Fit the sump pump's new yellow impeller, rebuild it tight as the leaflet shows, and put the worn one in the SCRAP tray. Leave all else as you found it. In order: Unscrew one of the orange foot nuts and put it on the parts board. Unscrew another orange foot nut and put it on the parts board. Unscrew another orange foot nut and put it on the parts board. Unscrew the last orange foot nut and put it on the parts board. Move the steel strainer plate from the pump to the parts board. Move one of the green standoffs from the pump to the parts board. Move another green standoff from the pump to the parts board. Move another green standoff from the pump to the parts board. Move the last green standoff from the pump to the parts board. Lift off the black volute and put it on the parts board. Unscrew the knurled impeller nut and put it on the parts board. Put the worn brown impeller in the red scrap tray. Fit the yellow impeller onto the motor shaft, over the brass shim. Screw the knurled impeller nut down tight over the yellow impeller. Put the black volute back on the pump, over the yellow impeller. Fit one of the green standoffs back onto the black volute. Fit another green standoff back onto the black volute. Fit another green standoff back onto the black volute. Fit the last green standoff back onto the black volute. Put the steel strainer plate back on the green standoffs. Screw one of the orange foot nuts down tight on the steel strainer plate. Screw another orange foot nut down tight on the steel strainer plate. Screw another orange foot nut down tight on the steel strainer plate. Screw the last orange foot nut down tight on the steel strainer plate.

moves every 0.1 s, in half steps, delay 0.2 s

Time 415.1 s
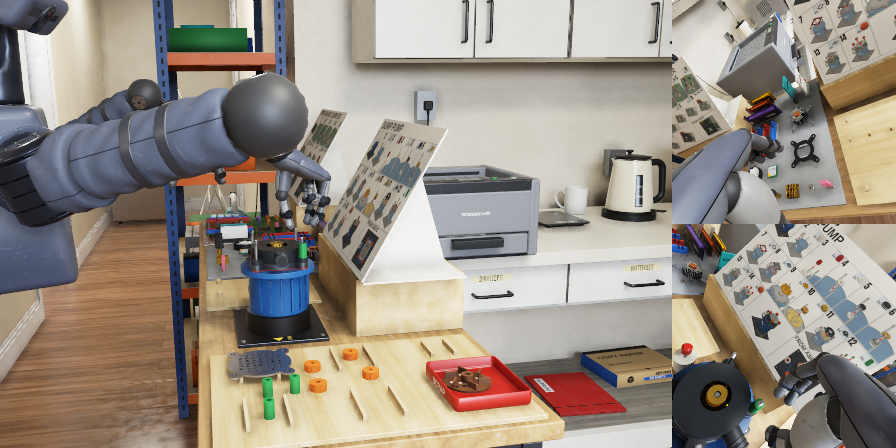C512 R487557526498600503571499570030t515524625i524570626m506569625r490541562l478540555e480511426 L423553627500600500415500448096t515512623i521394624m504394625r487393622l472396602e332538638

R501524369498450499500
R500538374498448499500r500500502l500500502
R500554379498446499500r500500502
R501574393498446499500l501500501
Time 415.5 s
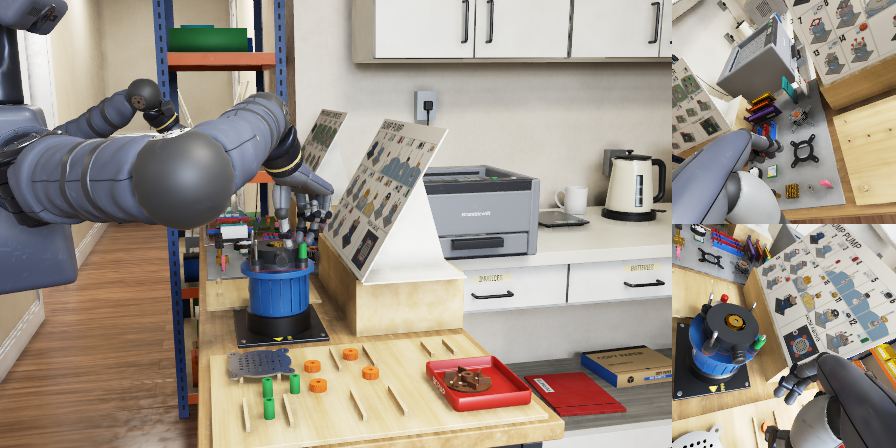C512 R486562498498600501542499591031t515524625i524570626m506570625r490541564l478540558e460526398 L423553627500600500415500448096t515512623i521394624m504394625r487393622l472396602e332538638

R501592409498448499500
R502608433498450499500l501499501e461520480
R502612454497454497500
R502590476498464496500
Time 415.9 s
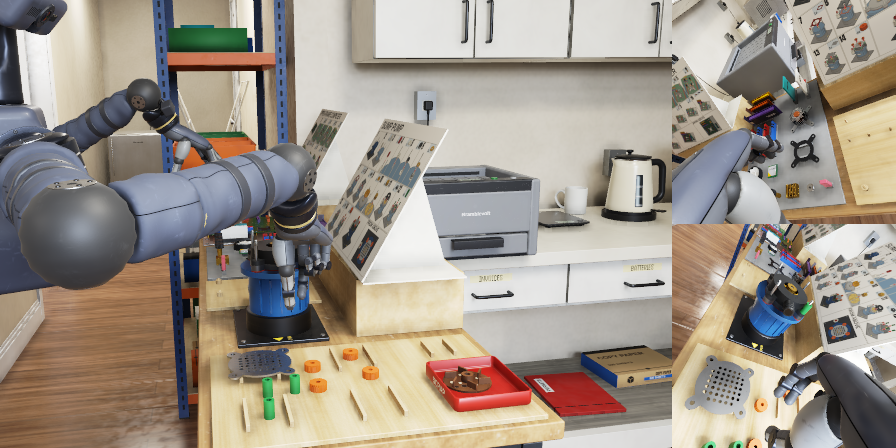C512 R486582478499600501504499600031t515524625i524570626m506570625r490541565l479540559e445533388 L423553627500600500415500448096t515512623i521394624m504394625r487393622l472396602e332538638

R501564490500474497500
R500544497498486499500
R500530500500494500500
R500516500
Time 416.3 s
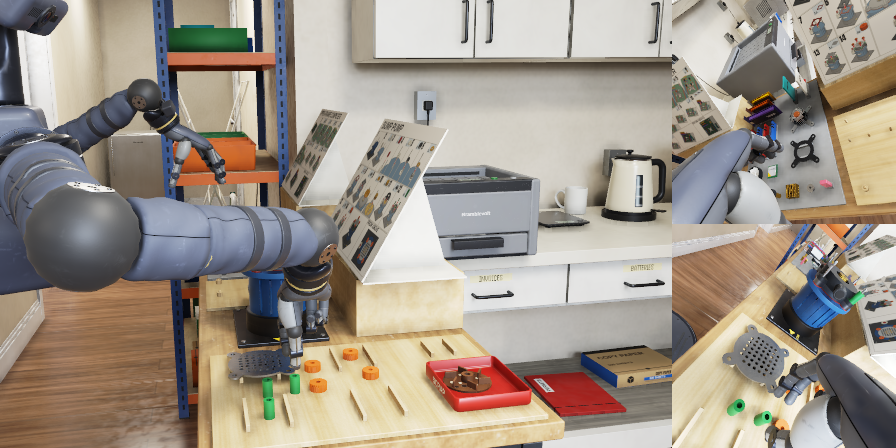C512 R486598474500600500483500599031t515524625i524570626m506570625r490541566l479539559e448532389 L423553627500600500415500448096t515512623i521394624m504394625r487393622l472396602e333538638

hold
hold
hold
R500512503t500506500i500493500m500495500
R500524503498498499500
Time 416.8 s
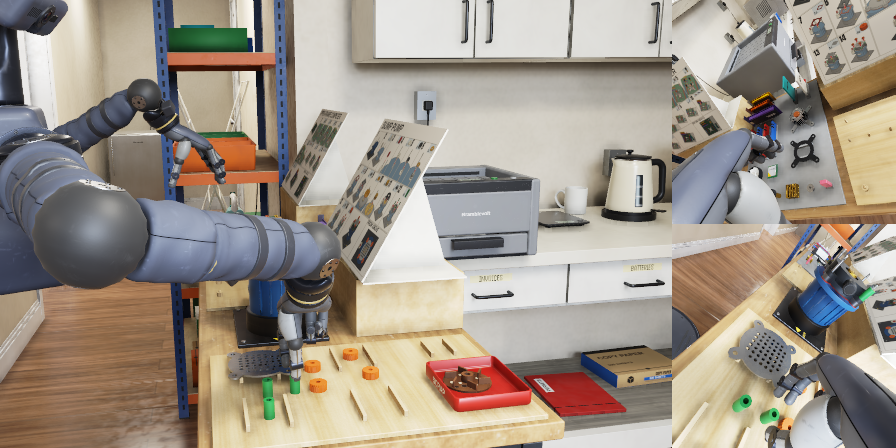C512 R486600474500600500483500598031t515524625i524570626m506570625r490541566l479539559e448532390 L423553627500600500415500448096t515512623i521394624m504394625r487393622l472396602e333538638

R499524502t500506500i500492499m500495500
R500518500500500500500t500505500i500492499m500495500
Rt500505500m500495500
Rt500505500i500495500m500495500
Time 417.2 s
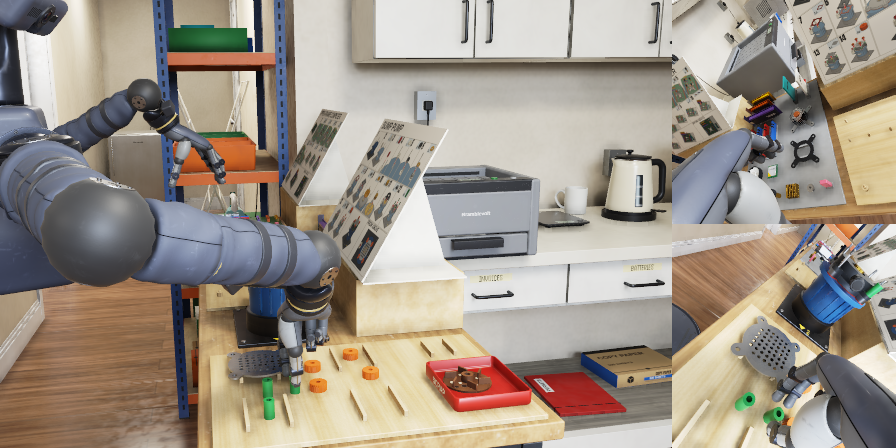C512 R486604475500600500482500598015t515531625i524560625m506563625r490541566l479539559e450532391 L423553627500600500415500448096t515512623i521394624m504394625r487393622l472396602e333538638

Rt500505500i500495500m500495500
Rt500501500i499497500m500495500
Rt500503499i499499499m500499499
Rt501508498i499498499m500498499l500500499
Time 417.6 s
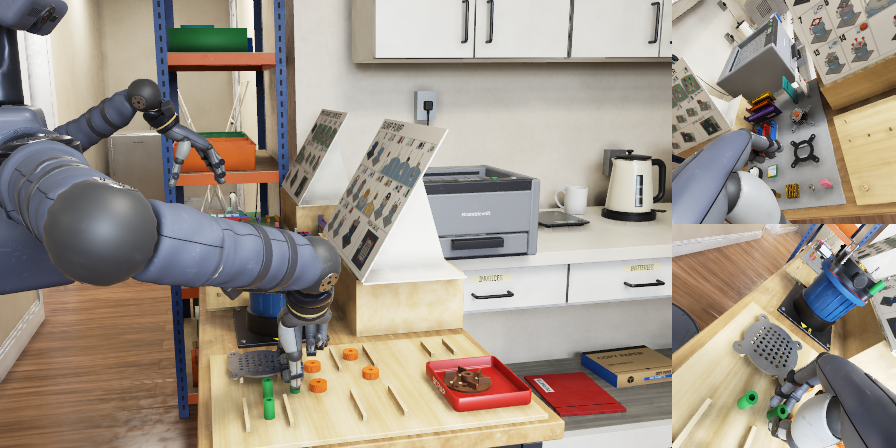C512 R486605475500600500482500598007t515534625i525555626m506558626r490541566l479539559e450532391 L423553627500600500415500448096t515512623i521394624m504394625r487393622l472396602e333538638

R500496500t501513496i499496498m500497498r500500497l500500497
R500474500i499495498m500496498
R500454500i499493498m500495498r500500497l501500497
R498454499r500500497l501501498
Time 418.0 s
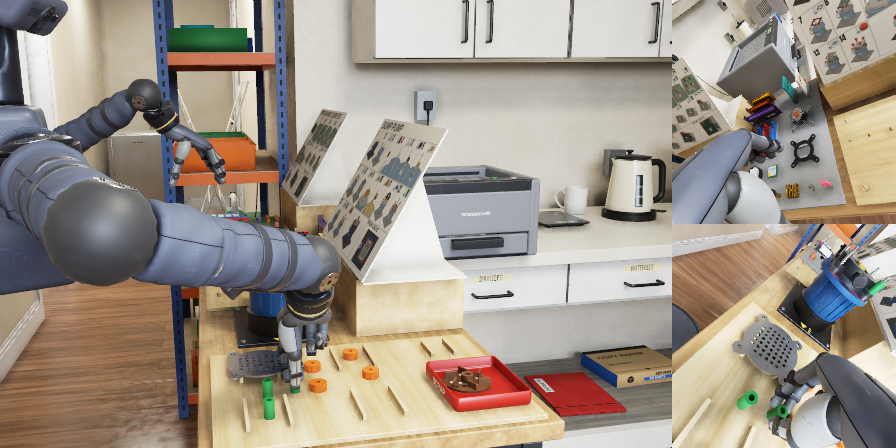C512 R486602475500600500482500598006t515537624i524556625m506558625r490540563l479540557e449532390 L423553627500600500415500448096t515512623i521394624m504394625r487393622l472396602e333538638

R497462500500498500500m500494498l501501498
R499448504500496500500i498494498r500500497l500500498
R501426511499494502500
R499402526499488502500r500501497l500500498
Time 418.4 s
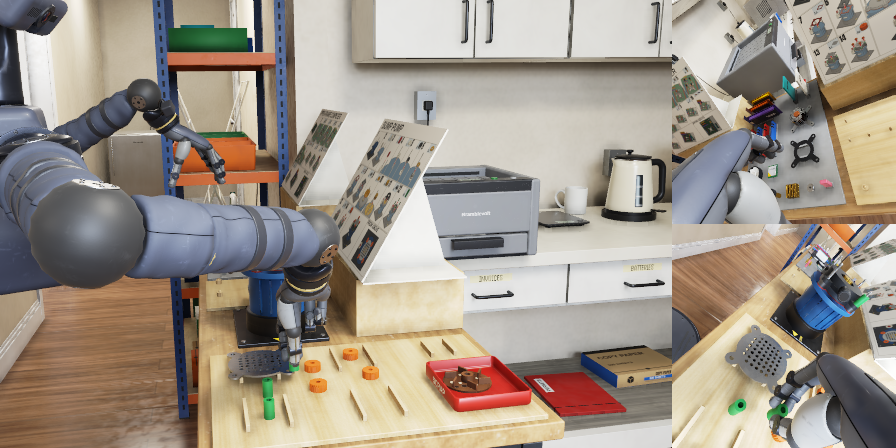C512 R486594475501600500481500598005t515536624i525555626m506558626r490540561l479540554e448532389 L423553627500600500415500448096t515512623i521394624m504394625r487393622l472396602e333538638

R497386544500486500500
R496390570500484500500
R496406588499484502500r499501498l500501499e578454563
R496424607499482502500e583440578
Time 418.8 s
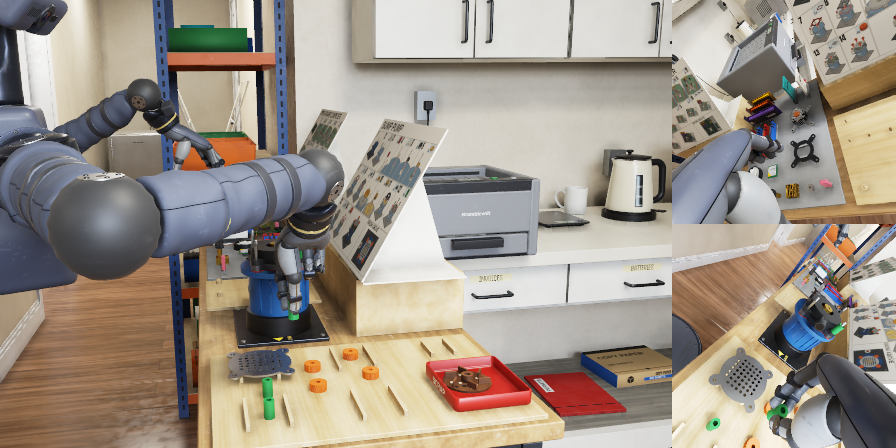C512 R486571482501600500473500596005t515536625i524555626m507558626r490541558l479540552e456528395 L423553627500600500415500448096t515512623i521394624m504394625r487393622l472396602e333538638

R494442618500482500500e580434594
R493460625500482500500
R492474630500482500500
R493486633502484501500
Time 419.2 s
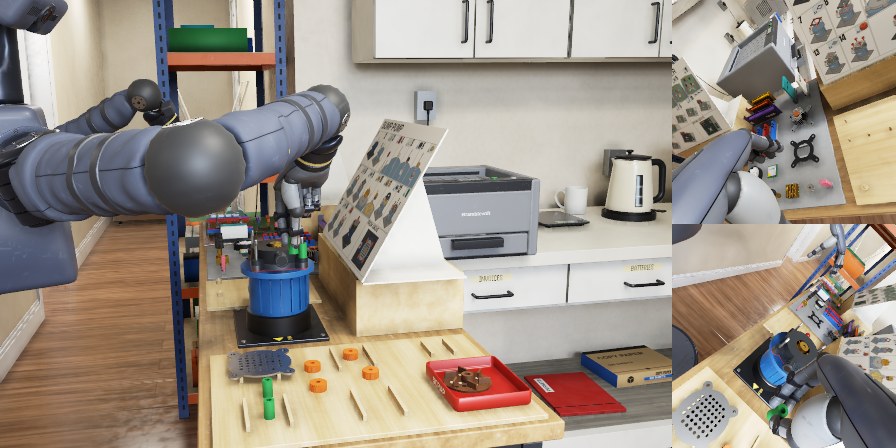C512 R485556506500600499460501592005t515536625i524555626m507558626r490542556l478541551e474515415 L423553627500600500415500448096t515512623i521394624m504394625r487393622l472396602e332538638

R494496634502484501500e546472628
R494502634501484498500e535478635
R494506628501484498500e524490630
R493514607503488500500e515504609
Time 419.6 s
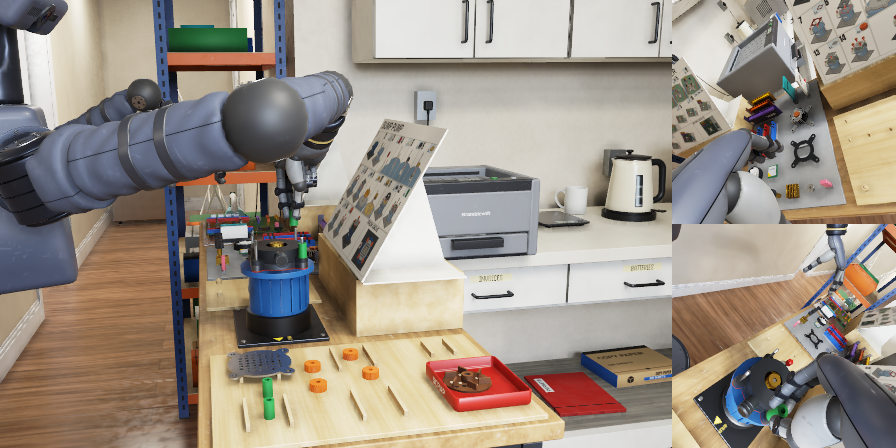C512 R484553536500600498448501585005t515536625i524555626m507558626r490542556l478541551e486508444 L423553627500600500415500448096t515512623i521394624m504394625r487393622l472396602e332538638

R497522578503490500500e507510582
R501524543
R501522511501498498500
R501512498
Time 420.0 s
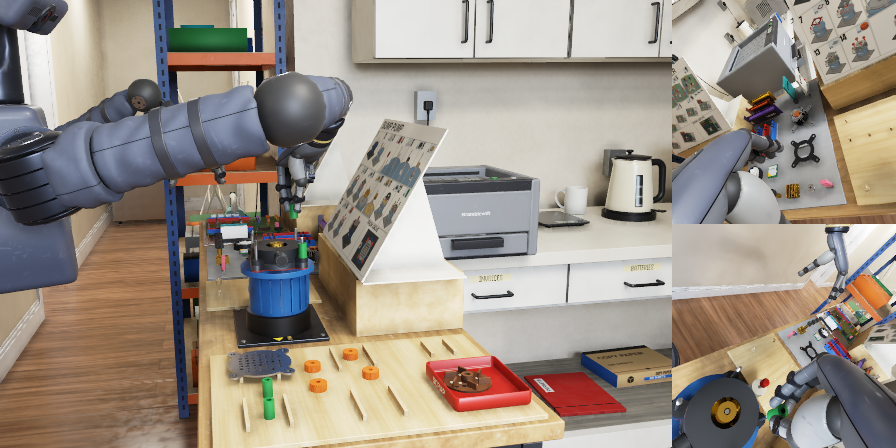C512 R483556557500600499440501580005t515536625i524555626m507558626r490542556l478541551e488509463 L423553627500600500415500448096t515512623i521394624m504394625r487393622l472396602e332538638

hold
hold
hold
hold
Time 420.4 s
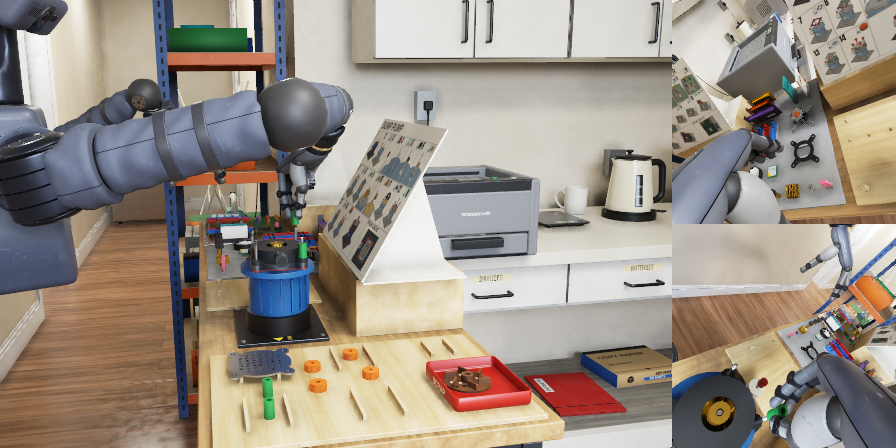C512 R483558557501600499440501580005t515536625i524555626m507558626r490542556l478541551e488510463 L423553627500600500415500448096t515512623i521394624m504394625r487393622l472396602e332538638

hold
R501500498
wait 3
R500504497502500501500t502510497m499494497r500501500
R500506494503500503500
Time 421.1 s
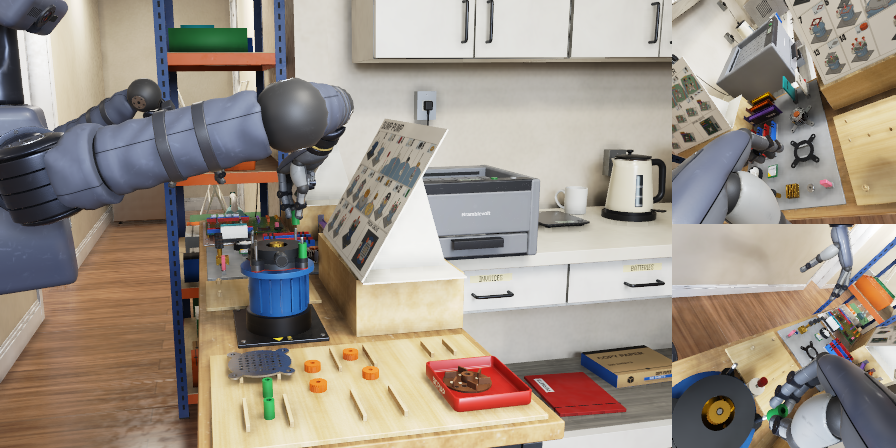C512 R483559557501600499440501580005t515536625i524555626m507558626r490542556l478541551e488510463 L423553627500600500415500448096t515512623i521394624m504394625r487393622l472396602e332538638

R500508497
R500508500
R499508502
R500506500
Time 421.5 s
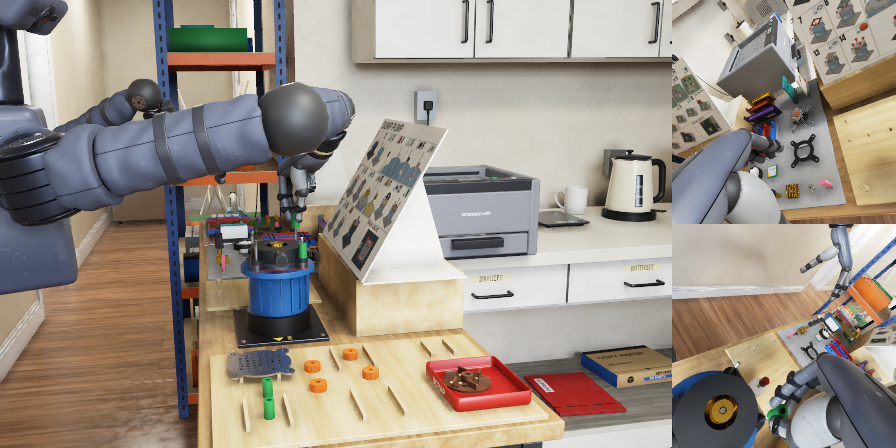C512 R483561557499600500440499580005t515536625i524555626m506557625r490543556l478541551e488511462 L423553627500600500415500448096t515512623i521394624m504394625r487393622l472396602e332538638

R500506500
R500506500
hold
hold
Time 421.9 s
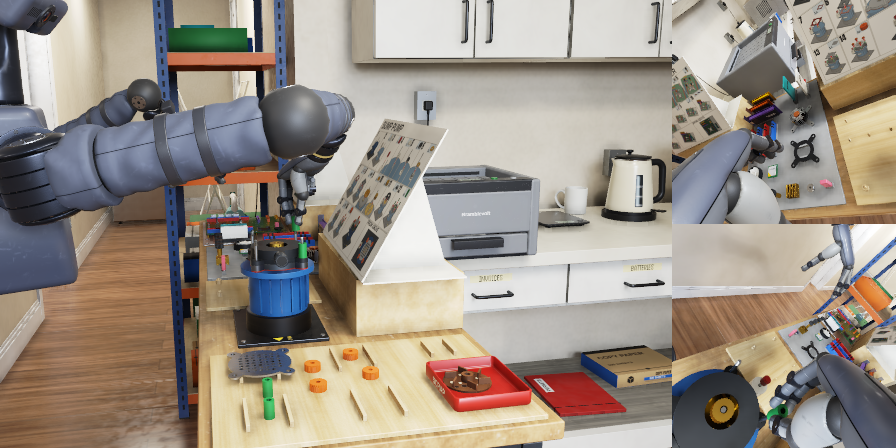C512 R483562557499600500440499580005t515536625i524555626m506557625r490543556l478541551e489512462 L423553627500600500415500448096t515512623i521394624m504394625r487393622l472396602e332538638

R498500499
hold
R501502498
R500510500
R500520500
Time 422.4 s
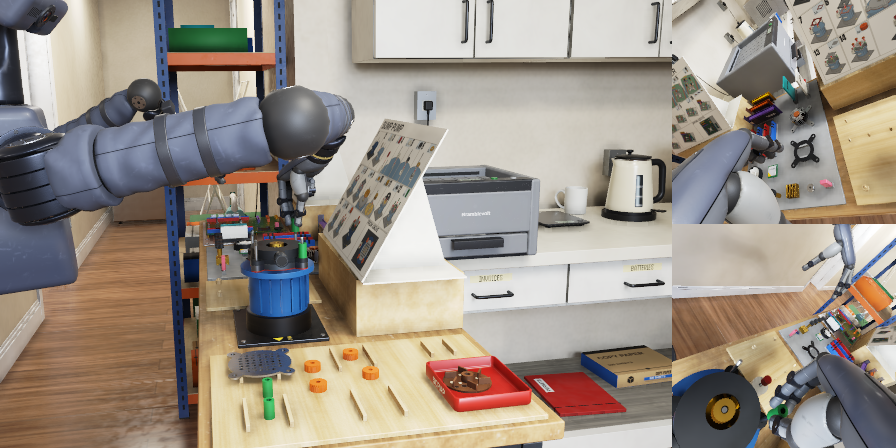C512 R483562557499600500440499580005t515536625i524555626m506557625r490543556l478541551e489512461 L423553627500600500415500448096t515512623i521394624m504394625r487393622l472396602e332538638

R500524500
R500526500
R500526500
R501524498
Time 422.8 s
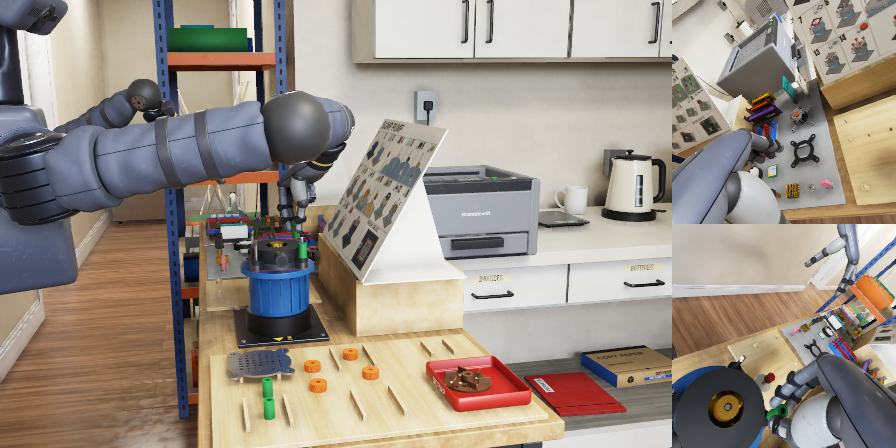C512 R483566557499600500440499580005t515536625i524555626m506557625r490543556l478541551e489515462 L423553627500600500415500448096t515512623i521394624m504394625r487393622l472396602e332538638

Re500500500
R498504499
hold
hold
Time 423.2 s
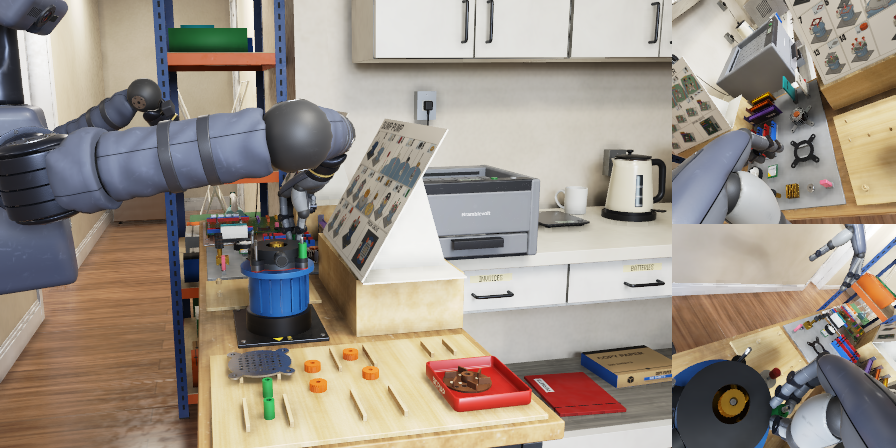C512 R483570557499600501440499580005t515536625i524555626m506557625r490543556l478541551e489516462 L423553627500600500415500448096t515512623i521394624m504394625r487393622l472396602e332538638

R500504500500498500500t500508498i499496499m500497499
R500500500t500503499i500499499m500499499
R498478499t500499500i500501500m500501500
R500456500t500498500i500502500m500502500
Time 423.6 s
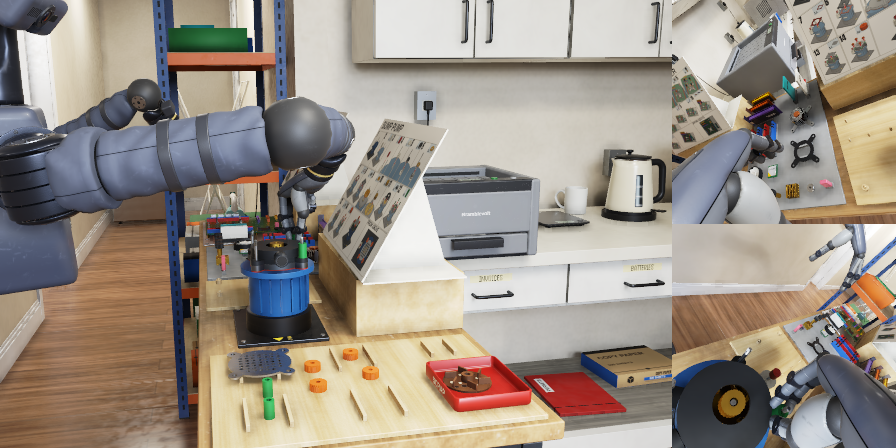C512 R483570557499600501440499580006t515535625i524555626m506557625r490543556l478541551e489516462 L423553627500600500415500448096t515512623i521394624m504394625r487393622l472396602e332538638

R500452500t500497500i500503500m500503500
R498464496t500496500i500504500m500504500
R499472476500502500500t500491500i500512500m500510500r500499502l500499502e497480476
R499478452500506500500m500508500r500498506l500498505
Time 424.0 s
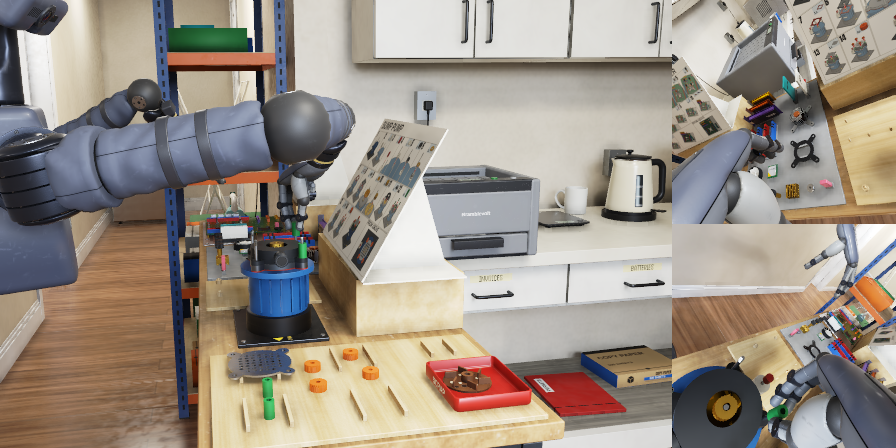C512 R483561557500600501440499580013t515532625i524559626m506561625r490543556l478541551e489513461 L423553627500600500415500448096t515512623i521394624m504394625r487393622l472396602e332538638

R499484418500508500500r500500505l500499504
R498488388500510500500r500500503
R497492374500512500500r500500502l501500502e471504373
R496496371500512500500r500500502e460510371
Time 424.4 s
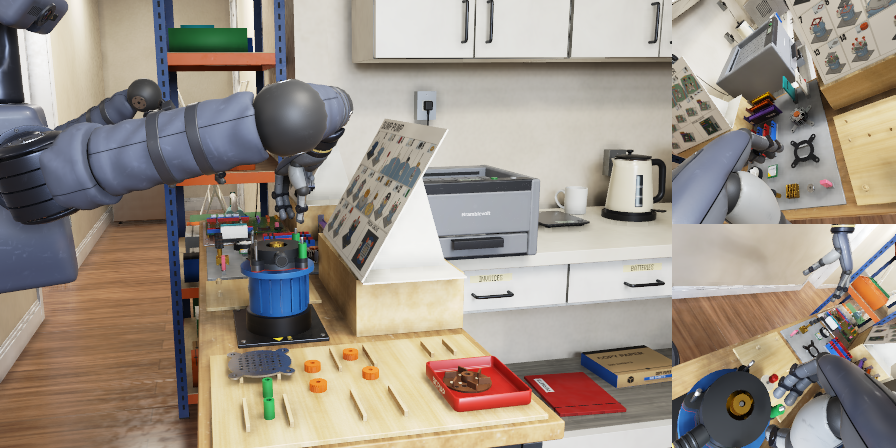C512 R482558543500600501443499582029t515525625i524569626m506569625r490541562l478540556e486511443 L423553627500600500415500448096t515512623i521394624m504394625r487393622l472396602e332538638

R495498373499512502500m501500500r500500502e452522378
R495500373497514500500r500500502l500500502
R496504371497516500500
R496508371499514502500
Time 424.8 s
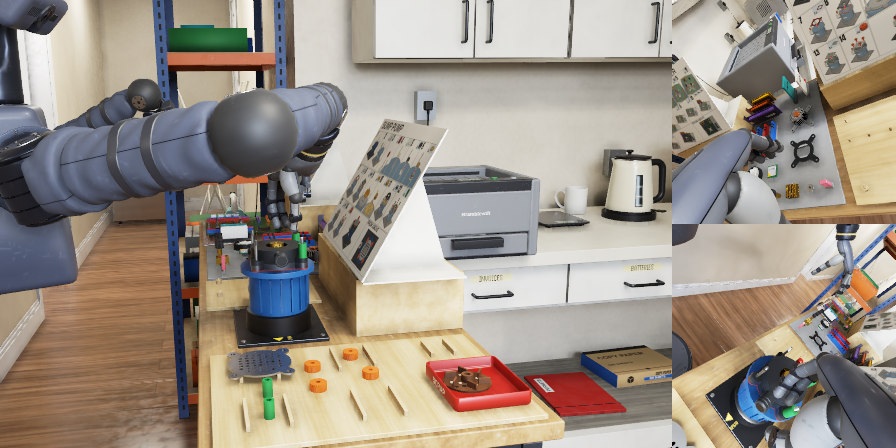C512 R481557515500600501452499588030t515524625i524569626m506569625r490541564l479539558e475516416 L423553627500600500415500448096t515512623i521394624m504394625r487393622l472396602e332538638

R496516371499514502500r500499501
R498528375497514500500
R497542380497514500500
R496556387499514502500e400556444
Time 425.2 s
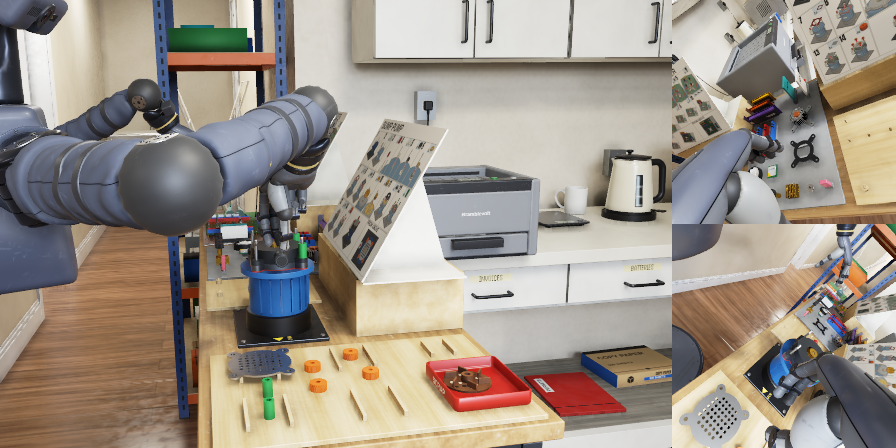C512 R480559487500600501462499593030t515524625i524569626m507569625r490541565l478539559e455528394 L423553627500600500415500448096t515512623i521394624m504394625r487393622l472396602e332538638

R499576399499514502500
R500592416497514500500
R498604438497512500500
R500606460498512499500e454514487
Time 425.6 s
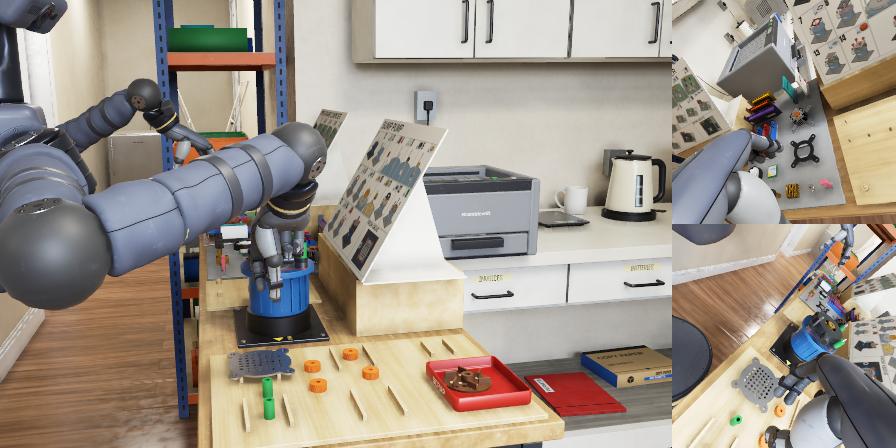C512 R479574464500600501473499596030t515524625i524569626m507569625r490540566l478539559e434538384 L423553627500600500415500448096t515512623i521394624m504394625r487393622l472396602e332537638

R500588479498510499500e474508494
R499560492500506500500e491502498
R500540497500504500500e500496500
R500530500e500502500
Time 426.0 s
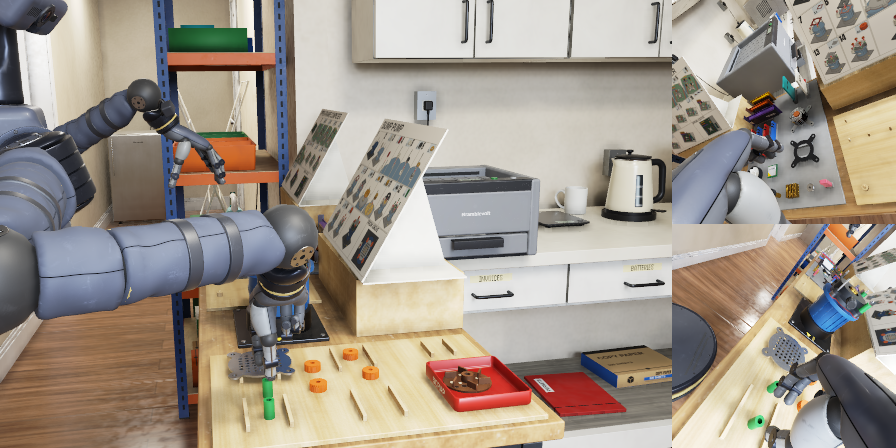C512 R479594456500600500481500598030t515524625i524569626m507569625r490540566l478539559e427540382 L423553627500600500415500448096t515512623i521394624m504394625r487393622l472396602e332538638

R500516500e502502501
hold
hold
hold
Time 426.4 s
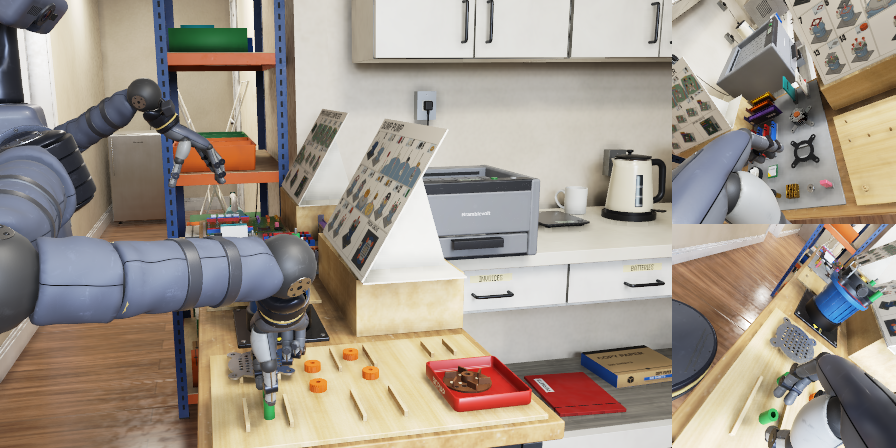C512 R479600456500600500482500598030t515524625i524569626m507569625r490540566l478539559e428540382 L423553627500600500415500448096t515512623i521394624m504394625r487393622l472396602e332538638

hold
hold
R499498502
hold
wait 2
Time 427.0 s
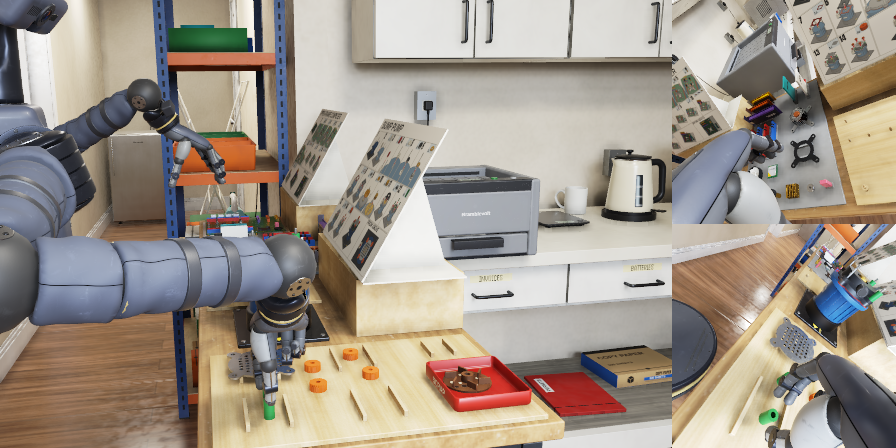C512 R478600456500600500482500598030t515524625i524569626m507569625r490540566l478539559e427540382 L423553627500600500415500448096t515512623i521394624m504394625r487393622l472396602e332538638

R500514503t500507500i500494500m500495500
R500526503
R500524500t500506500i500494500m500495500
R500516500t500506500i500494500m500495500
R498508499t500506500i500494500m500495500
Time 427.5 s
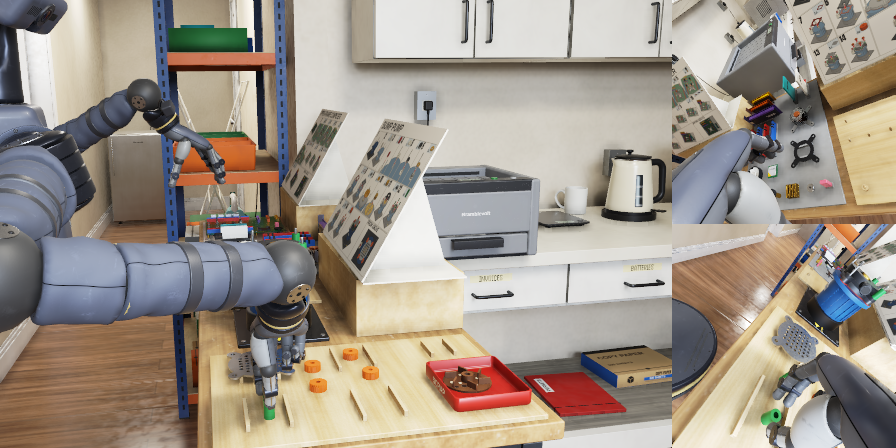C512 R478603456500600500482500598019t515530625i524564626m507565625r490540566l478539559e429539382 L423553627500600500415500448096t515512623i521394624m504394625r487393622l472396602e332538638

R500502500t500506499i499493499m500495500
Rt500506499i499493499m500495500
R500500500t500501500i500499500m500499500
Rt501506498i499498499m499499499
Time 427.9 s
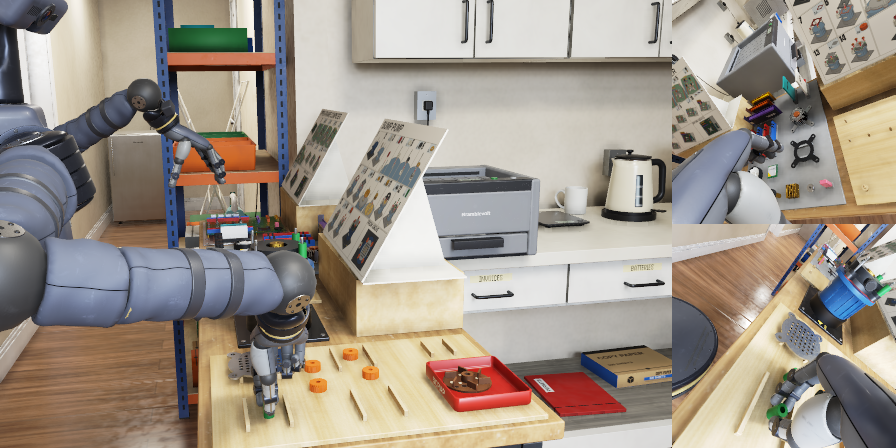C512 R478605456500600500482500598008t515535625i524557626m507559626r490540566l478539559e429539382 L423553627500600500415500448096t515512623i521394624m504394625r487393622l472396602e332538638

Rt502511496i499496498m499497498r500500497l501500498
R500496500t502512496i499495498m500496498
R500474500t501510497i499494498m500495498r500500497l501501497
R500454500r500500497
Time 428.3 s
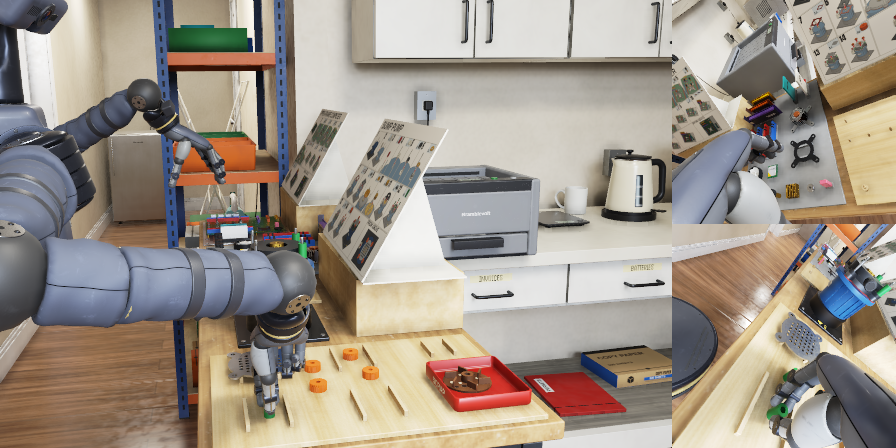C512 R478605456500600500482500598006t515537624i524557626m506559625r490540564l479539558e429539382 L423553627500600500415500448096t515512623i521394624m504394625r487393622l472396602e332538638

R500454500l500500498
R499460502500502500500r500500497l500500498
R499448504500504500500e494510500
R499426510500506500500r500501497l500501498
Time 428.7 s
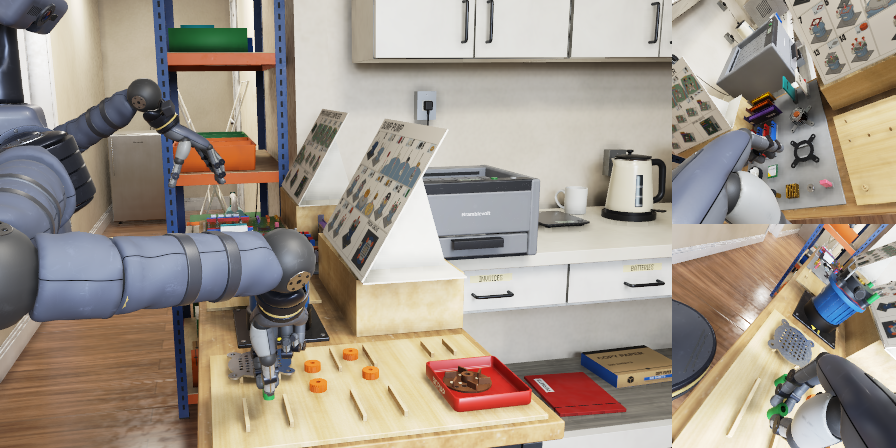C512 R478596456500600500482500598006t515537624i524557625m506558625r490540561l479540555e427539382 L423553627500600500415500448096t515512623i521394624m504394625r487393622l472396602e332538638

R496400526500508500500
R491386545499512502500r500501498l500501498
R487392568499514502500
R485404589502514501500
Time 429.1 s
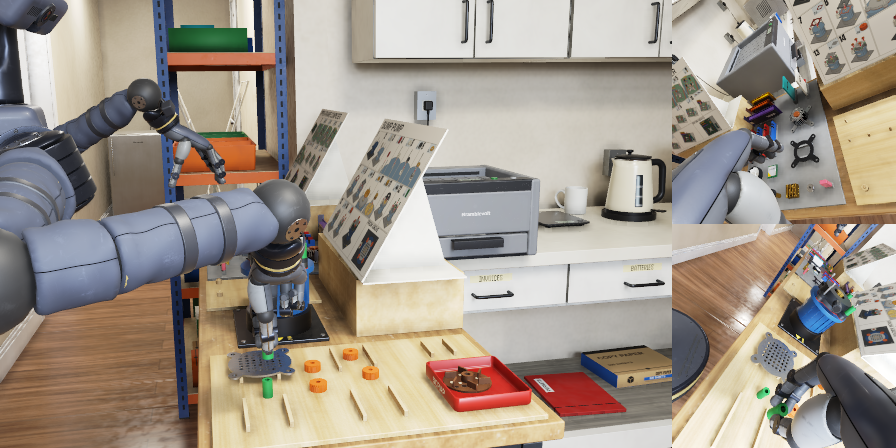C512 R478577460501600500488500599006t515537624i524557625m506558625r490541558l478541553e430539382 L423553627500600500415500448096t515512623i521394624m504394625r487393622l472396602e332538638

R482424605502514501500r500501499l500500499
R479444618502514501500
R478462625502514501500
R477474630500516500500
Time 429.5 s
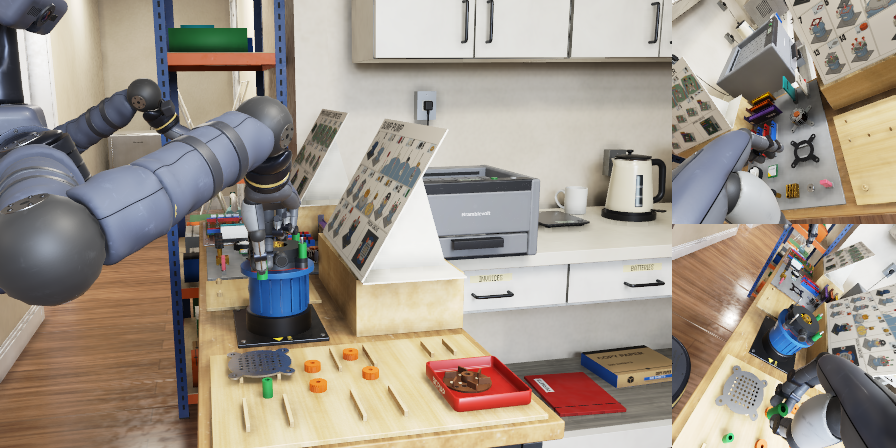C512 R475558481500600500498500600006t515537624i524557625m506558625r490542557l478542551e449530390 L423553627500600500415500448096t515512623i521394624m504394625r487393622l472396602e332538638

R477486632500516500500e601436594
R477494632503516500500e590432608
R477498632503516500500e579434620
R477502632502514501500e568440633
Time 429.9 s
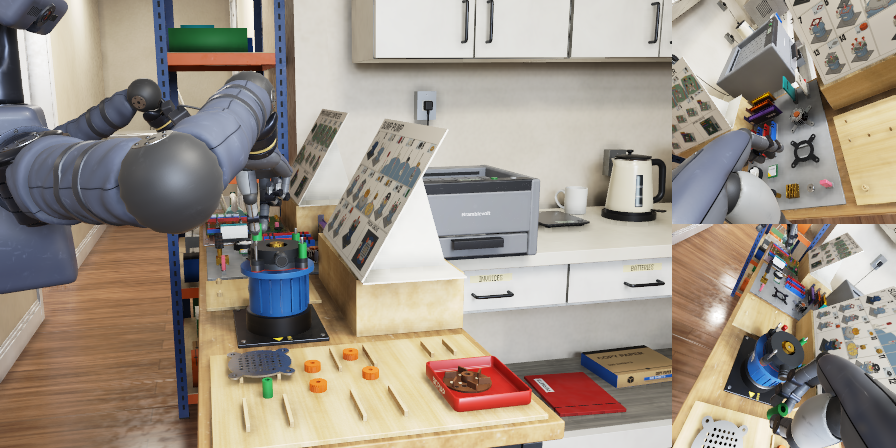C512 R470553509500600499510501600006t515537624i524557625m506558625r490542556l478541551e471516410 L423553627500600500415500448096t515512623i521394624m504394625r487393622l472396602e332538638

R477506632503514500500
R478508628503514500500
R481514609501512498500
R485520582501510498500
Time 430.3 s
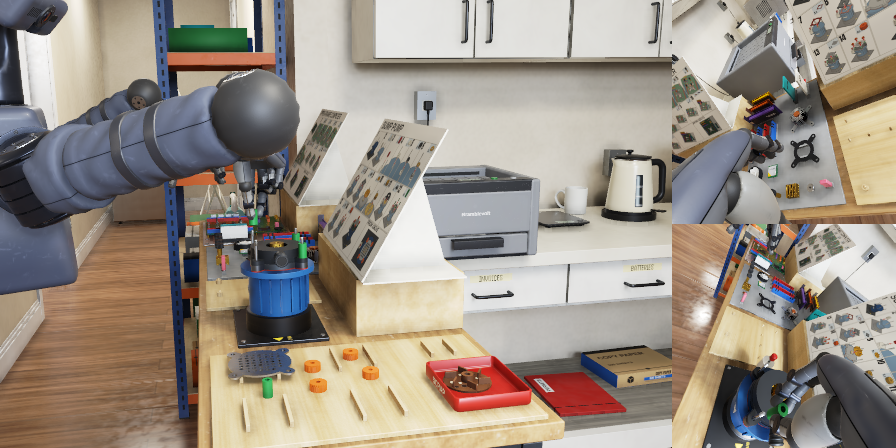C512 R465554538499600500520500598006t515537624i524557625m506558625r490542556l478541551e484505441 L423553627500600500415500448096t515512623i521394624m504394625r487393622l472396602e333538638

R494522545e506494552
R501520514
R503512500
R503506497
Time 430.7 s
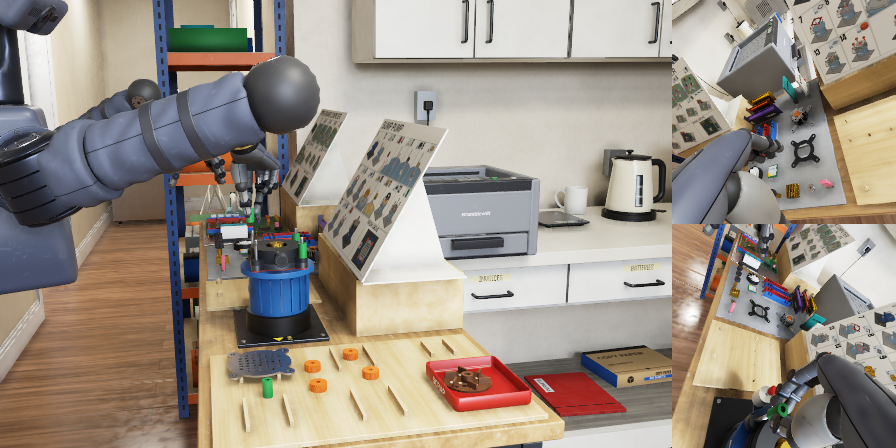C512 R462557554499600500526500597006t515537624i524557625m506558625r490542556l478541551e486503454 L423553627500600500415500448096t515512623i521394624m504394625r487393622l472396602e332538638

hold
hold
R501502498501502498500
R501504496
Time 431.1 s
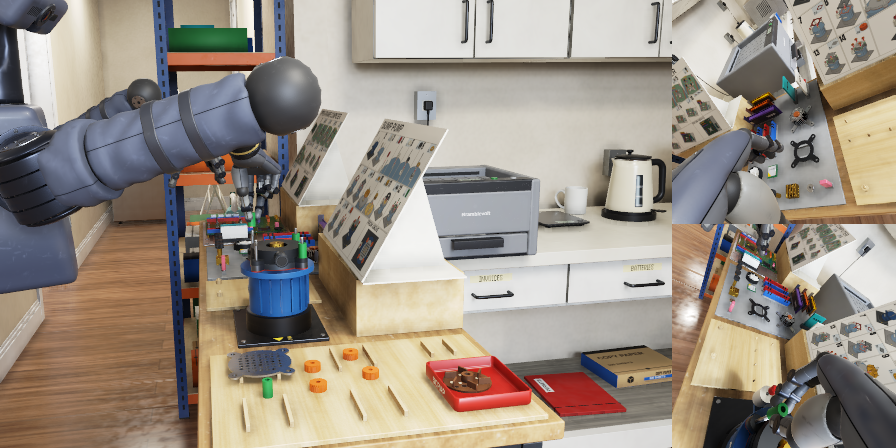C512 R462559553500600501526500597006t515537624i524557625m506558625r490542556l478541551e486504454 L423553627500600500415500448096t515512623i521394624m504394625r487393622l472396602e332538638

R501508496501500498500
R501508498t500509497r499501499
R500508500
R500508500
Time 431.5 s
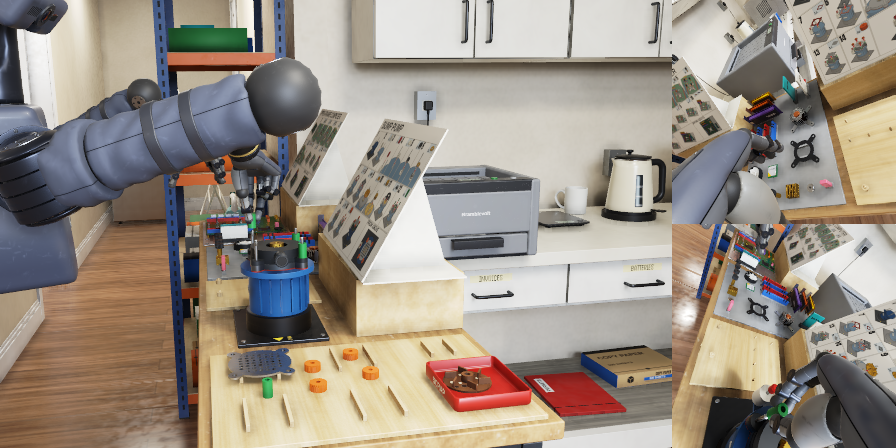C512 R463560553501600501526498596006t515537624i524557625m506558625r490542556l478541551e486505454 L423553627500600500415500448096t515512623i521394624m504394625r487393622l472396602e332538638

R500506500
R500506500
hold
hold
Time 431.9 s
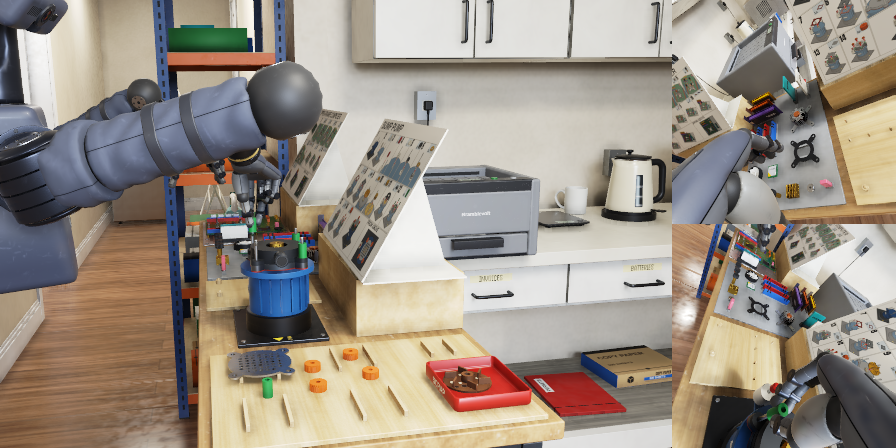C512 R463561553501600501526498596006t514537624i524557625m506558625r490543556l478542551e487505454 L423553627500600500415500448096t515512623i521394624m504394625r487393622l472396602e332538638

hold
R500510500
R500522500
R500526500
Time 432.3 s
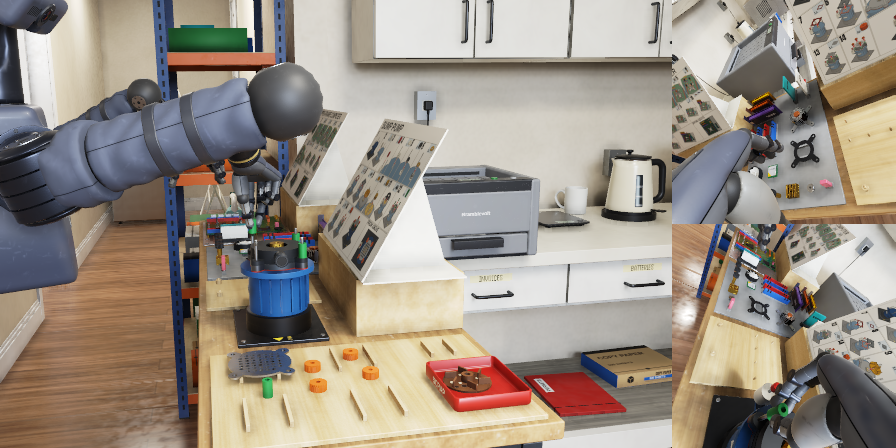C512 R463562553501600502526498596006t514537624i524557625m506558625r489543556l478542551e487506454 L423553627500600500415500448096t515512623i521394624m504394625r487393622l472396602e332538638

R501526498
R500526497
R498524499
R500514500
